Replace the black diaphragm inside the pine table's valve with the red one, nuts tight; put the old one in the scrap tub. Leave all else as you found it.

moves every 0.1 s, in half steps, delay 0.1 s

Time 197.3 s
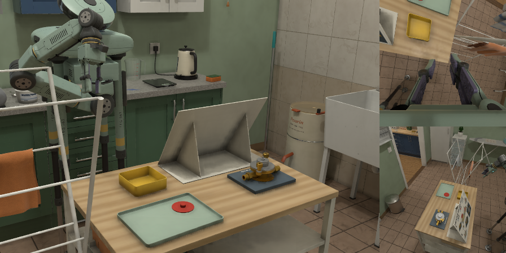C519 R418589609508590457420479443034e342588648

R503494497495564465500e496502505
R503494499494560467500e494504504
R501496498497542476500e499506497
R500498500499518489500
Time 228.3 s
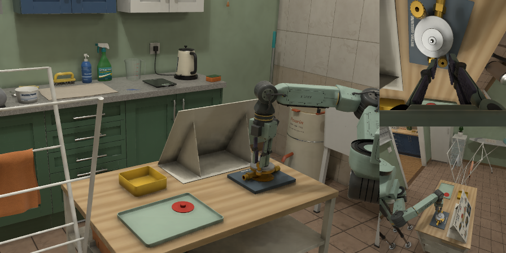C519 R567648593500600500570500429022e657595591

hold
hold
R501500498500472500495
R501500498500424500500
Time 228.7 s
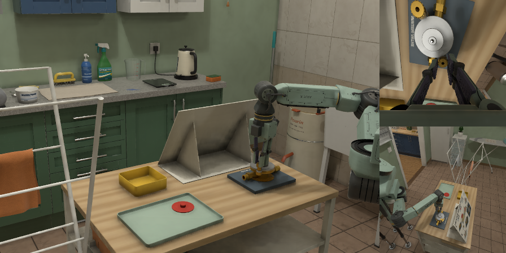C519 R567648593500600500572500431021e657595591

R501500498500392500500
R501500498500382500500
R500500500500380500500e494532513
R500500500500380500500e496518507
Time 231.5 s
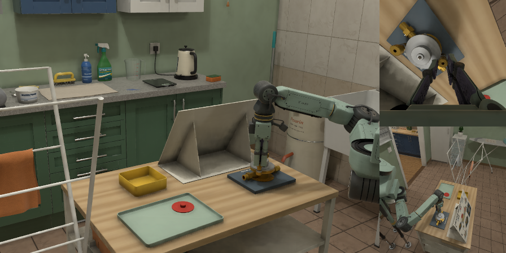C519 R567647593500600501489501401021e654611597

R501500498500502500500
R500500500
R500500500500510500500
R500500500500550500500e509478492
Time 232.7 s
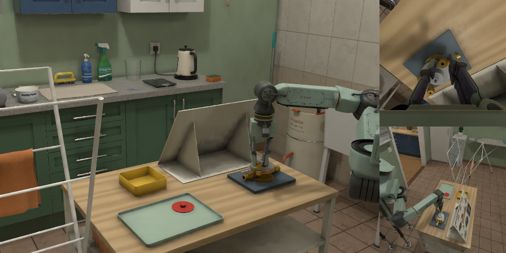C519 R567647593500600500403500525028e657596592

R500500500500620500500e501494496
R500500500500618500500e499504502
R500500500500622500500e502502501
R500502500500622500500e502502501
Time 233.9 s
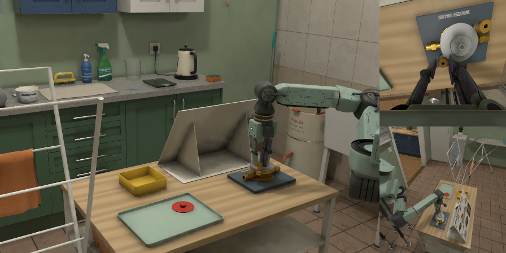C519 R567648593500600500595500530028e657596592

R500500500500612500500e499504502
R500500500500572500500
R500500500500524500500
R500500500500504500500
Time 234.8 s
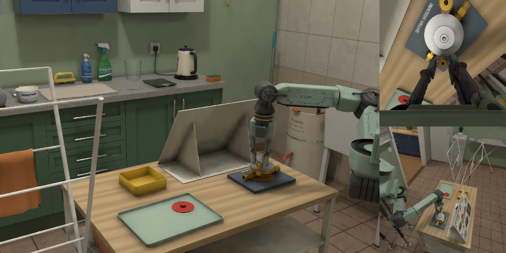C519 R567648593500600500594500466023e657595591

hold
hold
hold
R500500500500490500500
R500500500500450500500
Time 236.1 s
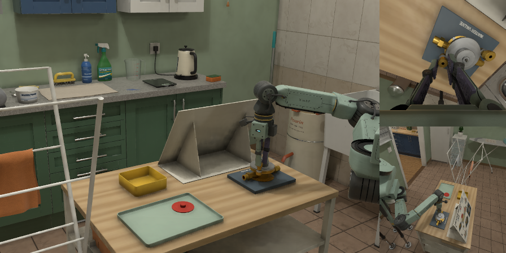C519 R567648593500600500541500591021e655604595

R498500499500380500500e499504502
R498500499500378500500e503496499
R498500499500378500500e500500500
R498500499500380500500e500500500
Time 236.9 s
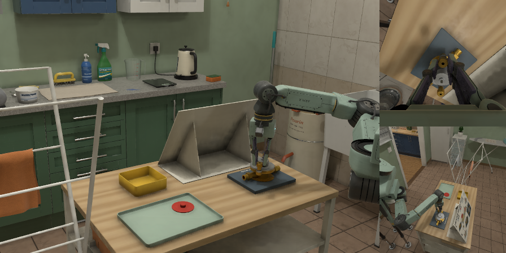C519 R567648593501600500402500521021e655605595

R498500499498380499500e499504502
R499500497500380500500e500500500
R499500497500380500500
R499500497498382499500e492534512
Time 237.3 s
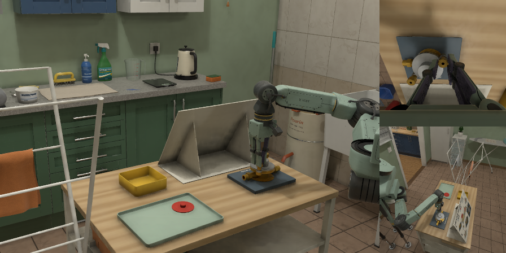C519 R567647593500600501431501428021e655606596

R499500497498388499500e497508503
R499500497498428499500e504484495
R501500498500474500500
hold
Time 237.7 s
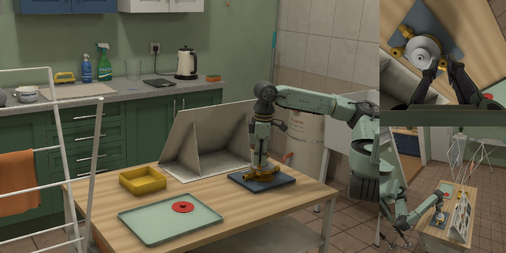C519 R567647593500600500488500401021e655606596

hold
R501500498500500500510
R499500497500500500507
hold
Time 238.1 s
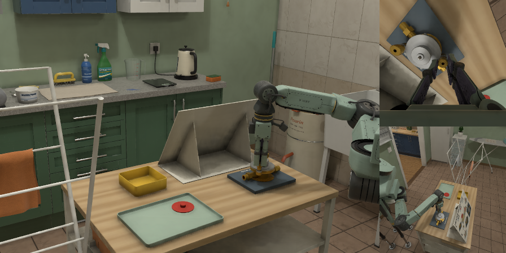C519 R567647593500600500489500401022e655606596

R500500500
R502500501500510500500
R502500501500550500500
R500500500500594500500
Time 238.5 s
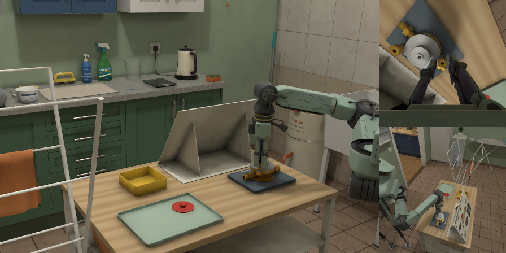C519 R567647593500600500486500401028e655606596

R500500500500618500500
R500500500500622500500e509450480
R500500500499620502500e506472487
R500500500499620502500e504486493
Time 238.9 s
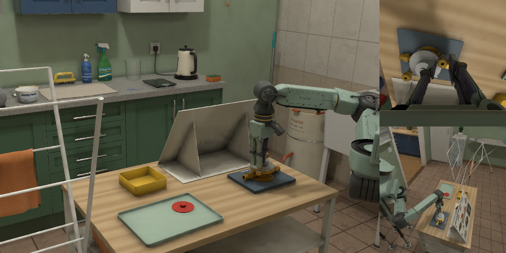C519 R567648593501600500420501440028e656597592

R500500500499622502500e503500499
R500500500500622500500e501494496
R500500500500618500500e500502500
R500500500500620500500e500500500
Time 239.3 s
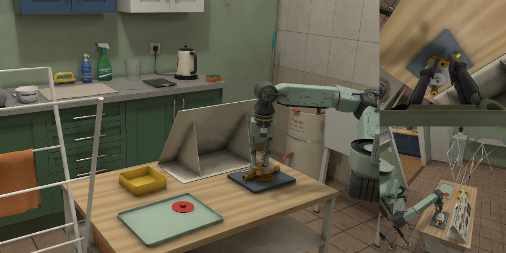C519 R567648593500600500403500525028e657595591

R500500500500622500500e499502502
R500500500500620500500e501506503
R500500500500622500500e500500500
R500500500500620500500e499504502
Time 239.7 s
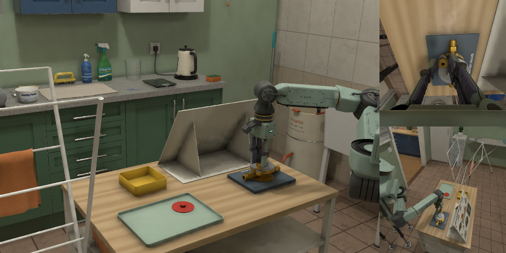C519 R567648593500600500459500591028e657596592

R500500500500620500500e500498500
R500500500500620500500e499504502
R500500500500618500500e501494496
R500500500500620500500e501498498
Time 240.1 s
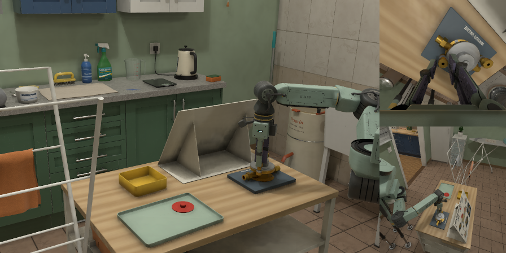C519 R567648593500600500545500589028e657596592

R500500500500620500500e500500500
R500500500500622500500e500500500
R500500500500622500500e499504502
R500500500500612500500e500498500
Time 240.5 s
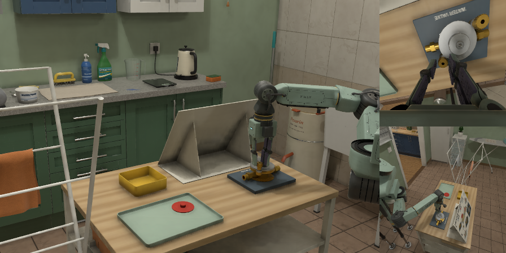C519 R567648593500600500598500520028e657596591

R500500500500572500500
hold
hold
R500502500500500500500
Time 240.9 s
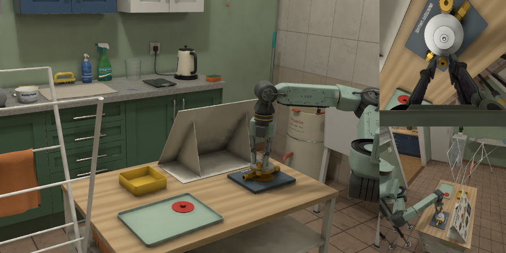C519 R567648593500600500594500467028e657595591

hold
R500500500
R500500500500500500489
hold
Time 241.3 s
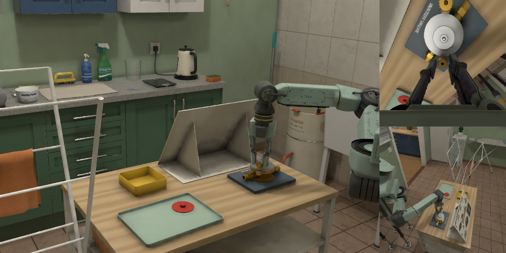C519 R567648593500600500594500467028e657595591

hold
hold
hold
hold
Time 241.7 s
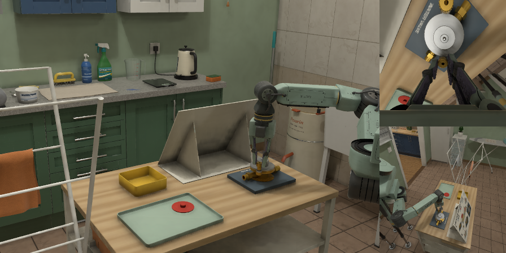C519 R567648593500600500594500466021e657595591

R500500500501490498500
R500498500501450498500
R500498500500406500500
R500498500500384500500e495554522
R500498500500380500500
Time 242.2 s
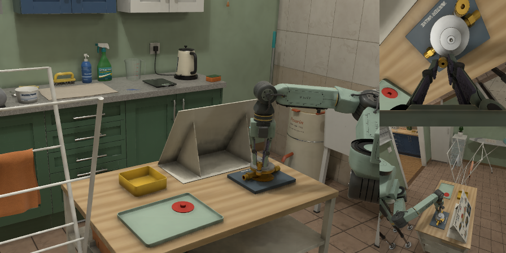C519 R567648593500600500600500502021e656598593

R500500500500382500500e498516506
R500500500499380502500e499508502
R500500500500380500500e503498499
R500500500500380500500e497504501
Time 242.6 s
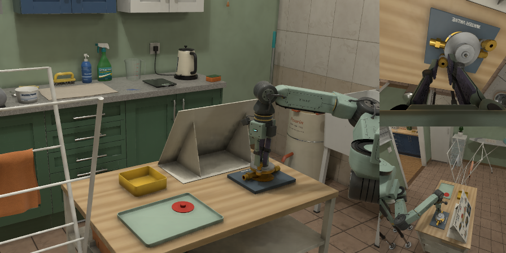C519 R567648593500600500561500579021e655605595

R500500500500382500500e501496498
R499498502500380500500e500500500
R499500502498378499500e501494498
R498500499498380499500e499504502
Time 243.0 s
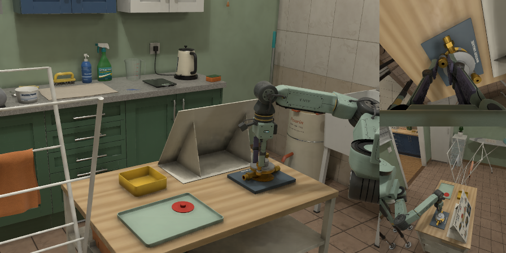C519 R567648593500600500466500594021e655604595

R498500499500378500500e500498500
R498498499500376500500e499506502
R498498499500380500500e501496498
R498498499500378500500e499504502
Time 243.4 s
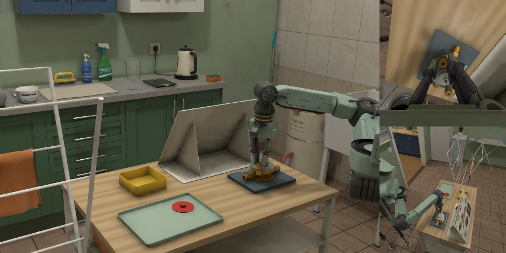C519 R567648593500600500409500542021e655605595

R498500499500382500500e498496499
R498500499498380499500e499504502
R498500499498382499500e501496498
R498498499500380500500e497504501
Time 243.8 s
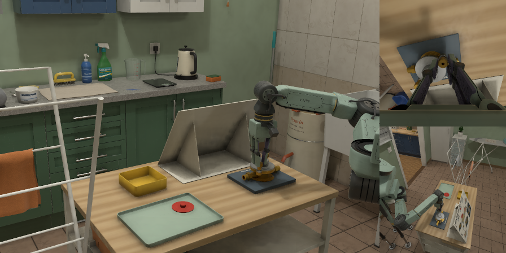C519 R567648593500600500411500455021e655605595

R498498499500378500500
R498498499500388500500
R499498497500430500500
R499500497500474500500
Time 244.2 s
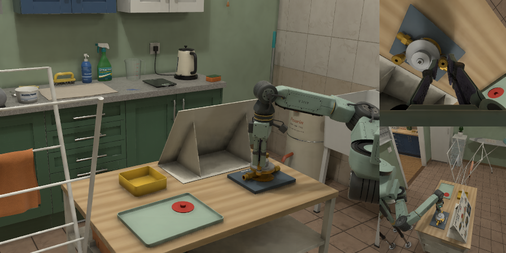C519 R567648593500600500483500401021e654610597

hold
hold
R500500500500500500510
R500500500500500500507
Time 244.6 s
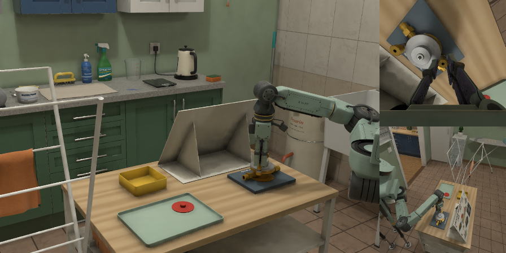C519 R567648593500600500488500401021e654611597

hold
hold
R501500498500508500500
R501500498500548500500
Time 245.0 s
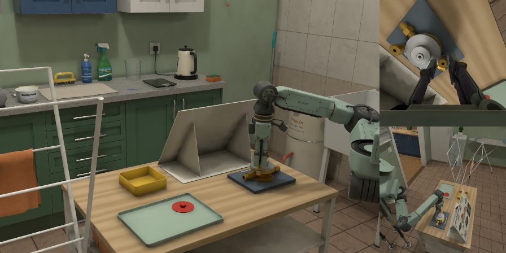C519 R567648593500600500488500401028e654611597

R500500500500592500500e510464489
R499498502500612500500
R500498500499616502500
R500500500499618502500
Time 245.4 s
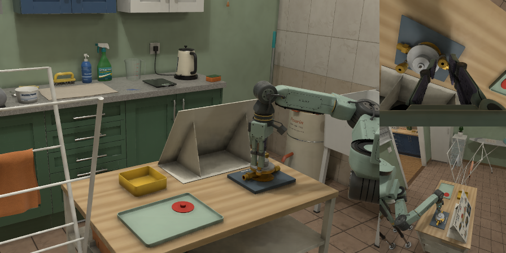C519 R567648593501600500438501421028e655605595

R502500501500616500500e509452480
R500500500500616500500e505464485
R500500500500618500500e502484492
R500500500499618502500e502504501
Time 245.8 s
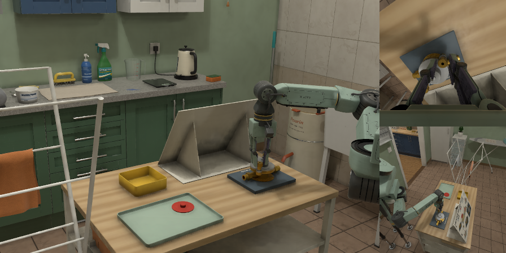C519 R567648593500600500400500507028e656596592

R500500500500616500500e503498499
R500500500500616500500e500500500
R500500500502616501500e501496498
R500500500500614500500e501506503
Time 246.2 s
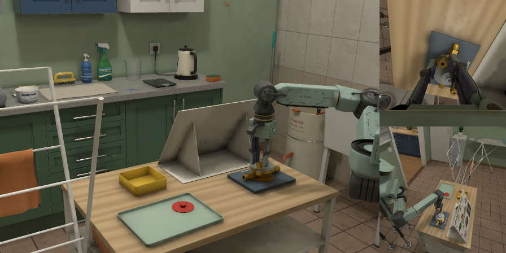C519 R567648593500600500442500581028e657595591

R500500500500614500500e499504502
R500500500500618500500e499504502
R500500500500616500500e501496498
R500500500502616501500e501496498
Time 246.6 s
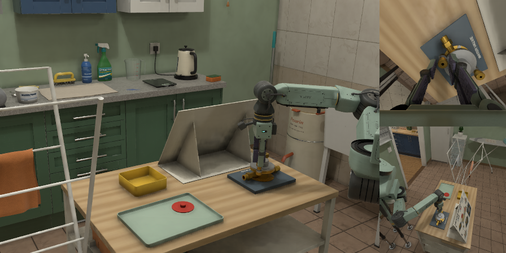C519 R567648593500600500512500599028e656596592

R500500500502616501500e501506503
R500500500500616500500e500500500
R500500500500616500500e500498500
R500500500500616500500e501496498
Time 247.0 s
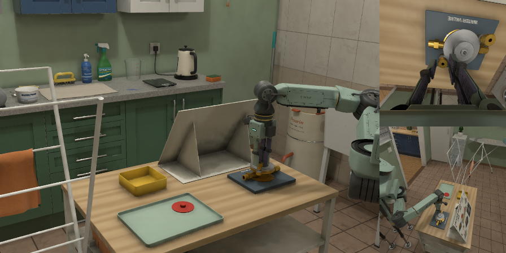C519 R567648593500600500589500546028e657596592

R500500500500610500500e499508504
R500500500500566500500e500514506
R500500500500526500500
R500500500
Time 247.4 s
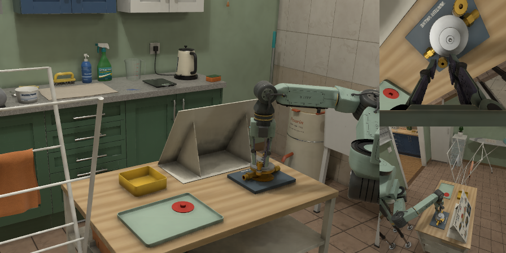C519 R567648593500600500599500486028e656597592

hold
R500500500500498500489
hold
hold
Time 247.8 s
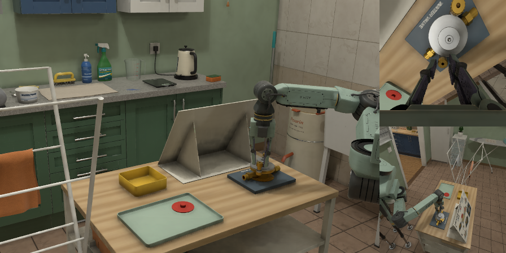C519 R567648593500600500599500485024e656597592

hold
hold
hold
R500500500500492500500
R500500500500452500500
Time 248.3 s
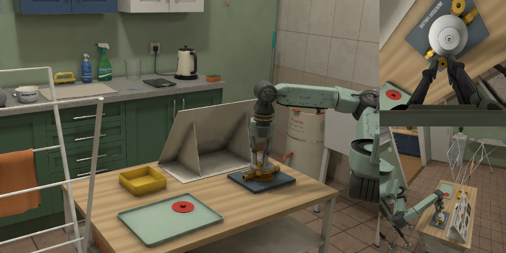C519 R567648593500600500599500485021e656597592

R500500500500410500500
R500500500500388500500
R500500500500384500500e498522508
R500500500500384500500e501514504
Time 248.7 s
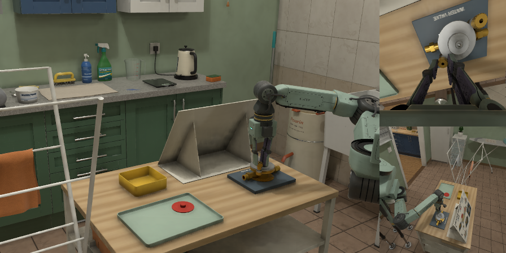C519 R567648593500600500587500549021e655604595

R500500500500384500500e503498499
R500500500500384500500e500500500
R500500500500384500500e500502500
R499500502500386500500e497504501
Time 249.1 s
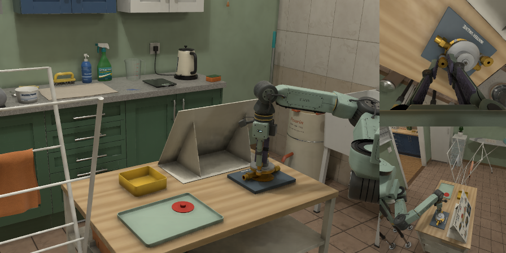C519 R567648593500600501519499598021e655604595

R499500502498384499500e500498500
R498500499500384500500e497500501
R498500499500384500500e501494498
R498500499500384500500e500500500
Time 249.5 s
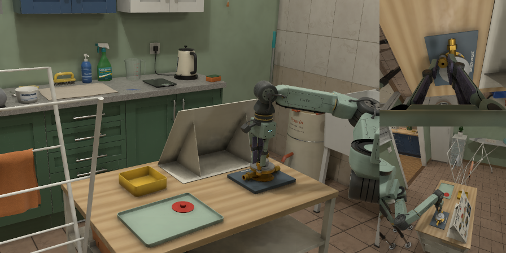C519 R567647593500600500446500584021e655604595

R498500499500382500500e500500500
R498500499500384500500e500500500
R498500499500384500500e501496498
R498500499500382500500e497502501
